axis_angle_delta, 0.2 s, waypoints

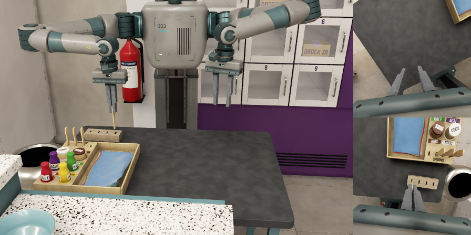R 460 -245 139, 0 0 -100, -12 -99 0, 3. L 529 185 199, 1 -1 -100, -43 -91 0, 38. Base. Camera 1843 41 731, -91 -2 -41, -2 100 -1

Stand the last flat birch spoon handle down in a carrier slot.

right position: 2.6 -1.4 1.8; rotation: -0.04 0.05 1.00 0.5; gripper: 0.5
left position: 0.0 0.0 0.0
base: 0.0 0.0 0.0
